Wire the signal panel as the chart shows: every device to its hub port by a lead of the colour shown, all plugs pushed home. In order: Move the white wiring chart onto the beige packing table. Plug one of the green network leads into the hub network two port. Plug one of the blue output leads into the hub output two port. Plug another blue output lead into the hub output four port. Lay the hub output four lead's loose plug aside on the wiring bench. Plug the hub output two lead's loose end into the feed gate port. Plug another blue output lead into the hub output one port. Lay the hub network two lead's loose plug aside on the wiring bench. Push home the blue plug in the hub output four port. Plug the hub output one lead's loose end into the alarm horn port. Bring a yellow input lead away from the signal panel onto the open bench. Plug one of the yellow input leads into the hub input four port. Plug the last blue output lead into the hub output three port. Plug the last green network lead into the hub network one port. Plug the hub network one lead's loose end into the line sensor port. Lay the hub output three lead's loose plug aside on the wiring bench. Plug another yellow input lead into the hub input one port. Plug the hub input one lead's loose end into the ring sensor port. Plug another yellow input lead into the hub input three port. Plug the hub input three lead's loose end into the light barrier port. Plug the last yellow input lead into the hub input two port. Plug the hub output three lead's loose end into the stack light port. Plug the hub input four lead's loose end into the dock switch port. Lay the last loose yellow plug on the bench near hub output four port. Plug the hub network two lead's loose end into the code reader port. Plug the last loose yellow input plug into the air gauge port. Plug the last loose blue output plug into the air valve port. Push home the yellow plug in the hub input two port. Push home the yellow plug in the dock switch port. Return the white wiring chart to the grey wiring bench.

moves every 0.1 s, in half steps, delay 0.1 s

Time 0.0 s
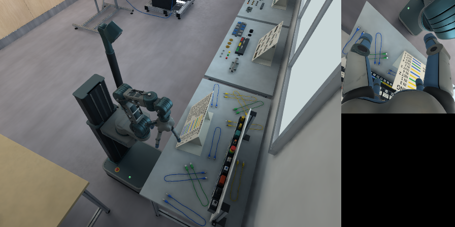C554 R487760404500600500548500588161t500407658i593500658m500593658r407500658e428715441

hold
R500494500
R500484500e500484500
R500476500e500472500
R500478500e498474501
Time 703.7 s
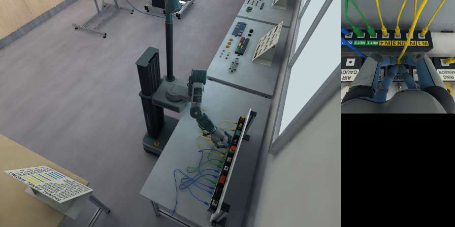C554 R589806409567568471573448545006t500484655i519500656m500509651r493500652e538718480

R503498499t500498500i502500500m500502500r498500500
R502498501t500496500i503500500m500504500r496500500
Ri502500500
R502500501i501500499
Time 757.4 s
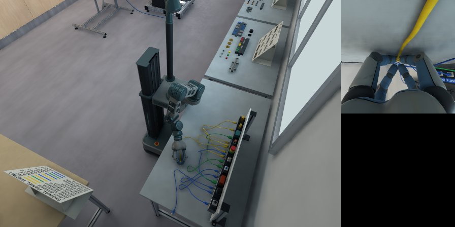C554 R512840392512560421577444469013t500481657i519500657m500513654r486500654e505736465

R500492500
R501490498t500503499i496500498m500502501r498500501
R501484494m500503501r497500501
R501476489500496500500i496500498
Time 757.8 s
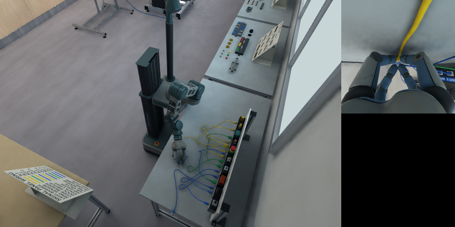C554 R512839392512560421577444469013t500481657i520500657m500513654r486500654e506735466

R502462483500492500500
R503450475500490500500
R506440470500484500500
R508432466500478500500
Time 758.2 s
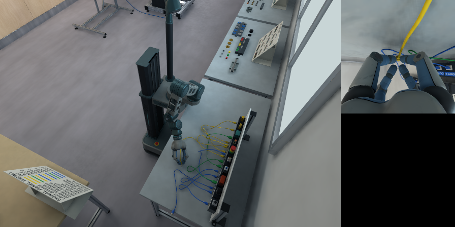C554 R512831389516560422578444472016t500481657i520500657m500515655r483500655e509729468

R509428464500474500500
R512426461500472500500
R515428461500470500500
R517430461498468499500
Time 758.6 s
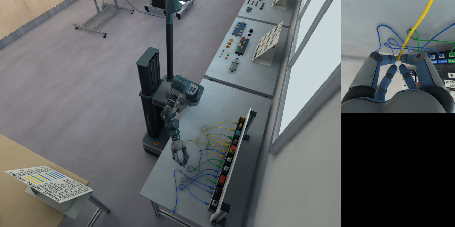C554 R515816381529561426582444486016t500481657i520500657m500515655r483500655e511724470

R516436463497466496500
R518444464497466496500
R518452467495464496500
R524456469495464496500i495500498m500499500r501500500
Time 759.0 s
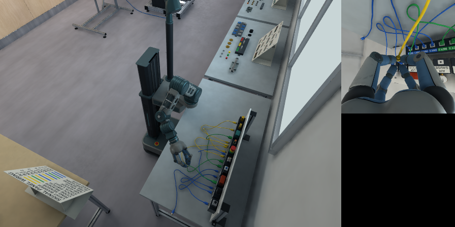C554 R519803373547560435582443507016t500481657i520500657m500515655r483500655e507723466

R527460468494464495500i494500498m500498500r502500500
R535464466493466492500t500504499i493500497m500498499r502500499
R544472459492468489500m500497499r503500499
R556480458489472486500t500505498i492500497
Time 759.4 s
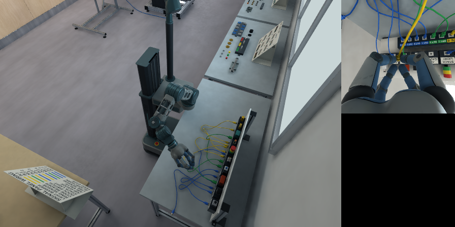C554 R526794367564556447575441530014t500481657i520500657m500514655r484500655e500728456

R561492461486478478500
R562502464485482472500
R561514465485484472500
R562522468486488473500
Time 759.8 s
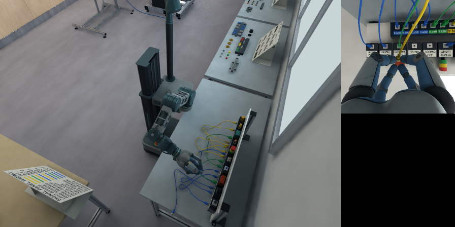C554 R539791359580542457560435548012t500482657i520500658m500512654r486500654e495739442

R558530473491494482500
R549534477495498491500
R537532483497500496500
R522526486t500504499i493500497r499500500
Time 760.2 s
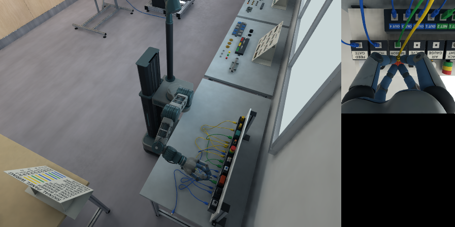C554 R551796353587528460548432556012t500482657i520500658m500512654r486500654e496751433

R510516494t500502499i495500498m500502501r497500501
R503504499t500503499r498500501
hold
hold
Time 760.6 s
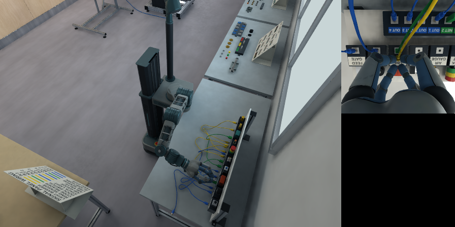C554 R554800351587528460547432556013t500481657i520500658m500513655r485500655e497754431

hold
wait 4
R506504496
R509508495501500503500
R507508495t500502499i497500498m500502501r499500501
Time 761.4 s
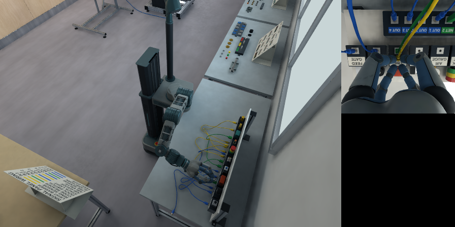C554 R555801351587528460548432556014t500481657i520500658m500514655r484500655e498754431

R504504497t500499500i499500499m500506502r496500502
R501504498t500497500i501500500m500508502r494500502
Rt500497500i501500500
R503504499
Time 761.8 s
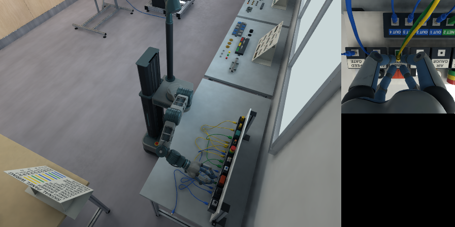C554 R555802350587529460548432556022t500479657i521500658m500520657r480500657e498755431

R504504500i501500500
Rt500499500
hold
hold
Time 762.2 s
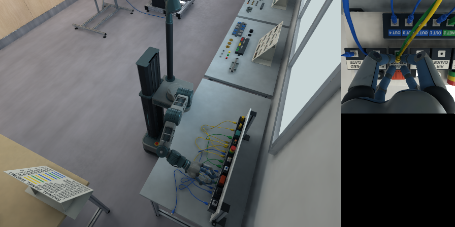C554 R556802350587529460548432556026t500477657i522500658m500522657r478500658e499755431

Rt500504500i495500500m500496500r505500500
R500500500t500505500m500495500
Rt500501500i499500500m500499500r501500500
Rt500502498i494500497m500497498r503500498
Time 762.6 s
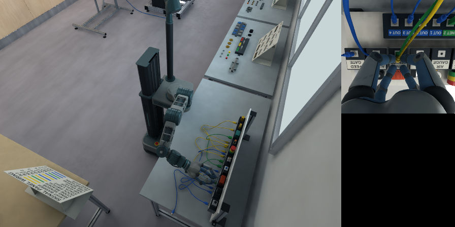C554 R556802350587529460548432556021t500479658i521500659m500519657r482500658e499755431

Rt500505497i490500495m500494496r507500496
Rr507500496
Rt500506498i491500496m500494498r506500497
R496494503
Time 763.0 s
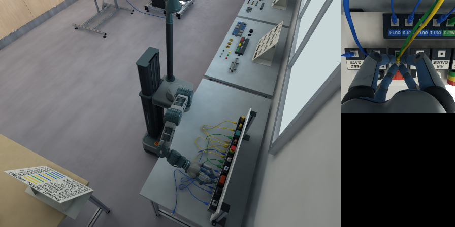C554 R556802350587529460548432556015t500479657i519500657m500514654r487500654e499755430

R490486506
R481472515501498503500
R475464528504498506500
R486468556506498516500
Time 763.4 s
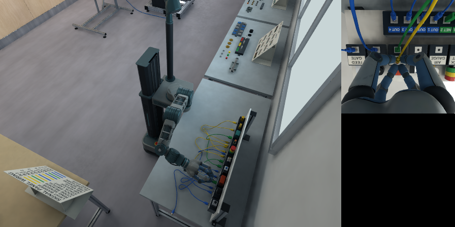C554 R553798352587530460549433555013t500480657i519500657m500512654r488500654e498752432

R508478584510496525500
R534500594513494528500
R549522591513492528500
R558534577513492528500
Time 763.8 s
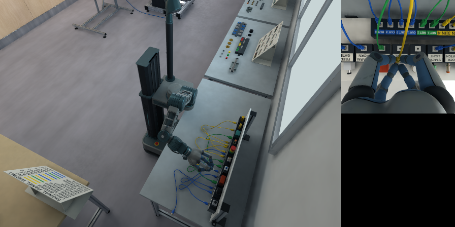C554 R556796369581547465559438552013t500480657i519500657m500512654r488500654e505736444

R561536563512494526500
R553534542508496520500
R541530520505498513500
R524518505
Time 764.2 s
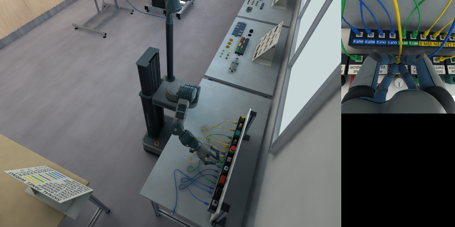C554 R567804381574561471566444550013t500480657i519500657m500512654r488500654e518729454

hold
R500500500
R499500502502500501500
R500500500
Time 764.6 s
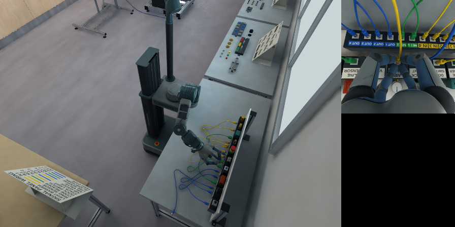C554 R569806381573563472567445550013t500480657i519500657m500512654r488500654e520729454

hold
hold
hold
R504500500499496502500t500508496i487500493m500495497r505500497
R505502498500494504500t500517491i473500484m500482488r518500489
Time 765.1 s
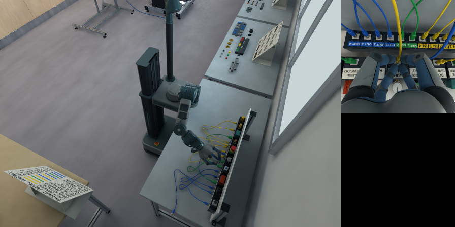C554 R569806381572563472567445550013t500480657i519500657m500512654r488500654e520729454

R508502497t500527483i461500471m500470476r530500477
R508502497t500528481i458500467m500468473r532500473
Rr531500474
hold
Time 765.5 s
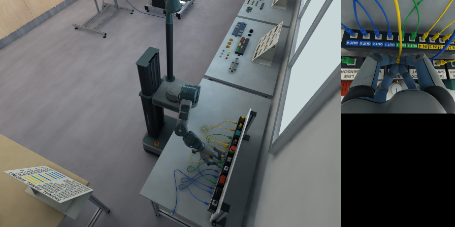C554 R571806381572564474567446552008t500482656i517500656m500509652r492500652e521729453

Rt500527483
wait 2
R503500499
R505500498
R508500497
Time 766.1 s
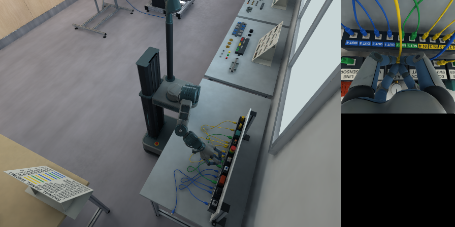C554 R571806381572564474567446552008t500482655i517500656m500509652r492500652e521729453

R508500497
R511498496
R513496495
R518496495
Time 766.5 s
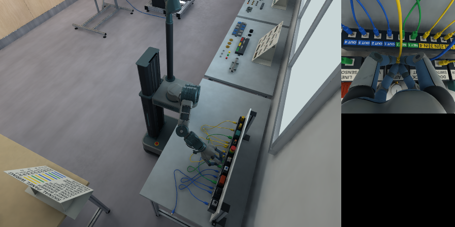C554 R573806380572565474567446551008t500482655i517500656m500509652r492500652e522730453

R521496494
R523494493
R526496493
R525498494
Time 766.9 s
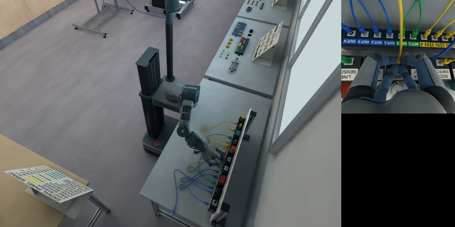C554 R574806379571565474567446551008t500482655i518500656m500509652r492500652e523730453

hold
hold
R512498497t500525484i462500471m500472477r528500477
R505498498t500512494i481500489m500486491r513500491
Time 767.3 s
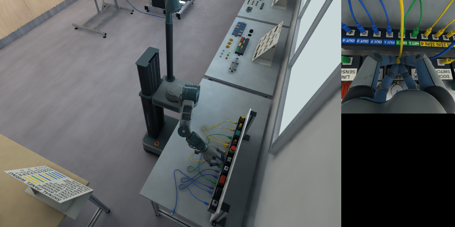C554 R575806379571565474568447551008t500482655i518500656m500509652r492500652e524730452

R503498499t500499500i501500500m500501500r499500500
R500500500t500498500i503500500m500503500r498500500
R500500500t500496500i504500500m500504500r496500500
hold
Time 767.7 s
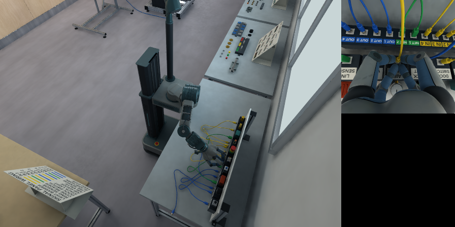C554 R575805379572565474567447552014t500479656i521500657m500512653r489500653e523730452

R497500501
R493500501
R488500503
R483498507t500502500
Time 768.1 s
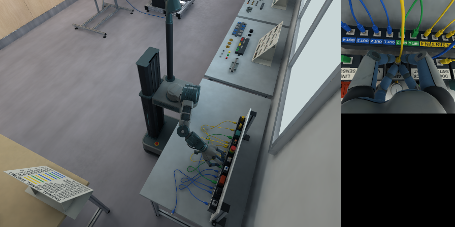C554 R574806379572564474567446552018t500477656i523500657m500514653r487500652e523730452

R477492511i501500500m500502500r498500500
R471486515t500499501i502500500m500507503r493500503
R455476525500506496500t500497501m500509503r490500504
R436464531497514492500i502500500m500509503r491500504
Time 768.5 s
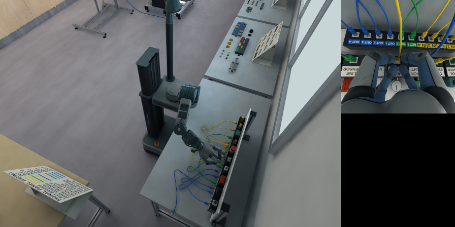C554 R568803382572564473567446551021t500477656i524500657m500517654r483500654e520728454

R419458525497522492500t500498501m500506503r493500503
R412458512498528495500i501500501m500504502
R412468493501534498500
R420476477502538501500
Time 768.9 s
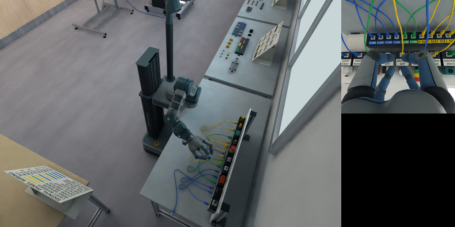C554 R550795386569560459573444539031t500475657i526500657m500525657r475500657e515721465

R430484466503538504500r499500500
R438490463505538504500
R441492460505538504500
R443494457505538504500
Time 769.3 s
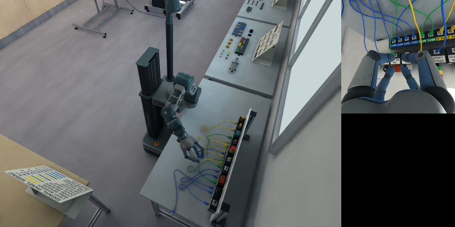C554 R535792378554562443582444516032t500475657i526500658m500525657r474500657e515718470

R446498451503538504500
R449502449503538504500
R449506444505540504500
R450510438505540503500
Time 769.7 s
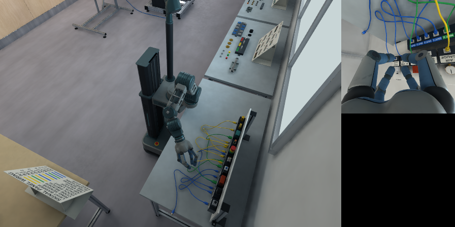C554 R523792367535565433584446491032t500475657i526500658m500525657r474500657e517718470

R454514435505538503500
R456518434505538503500
R463520435505540503500
R467524435505540503500
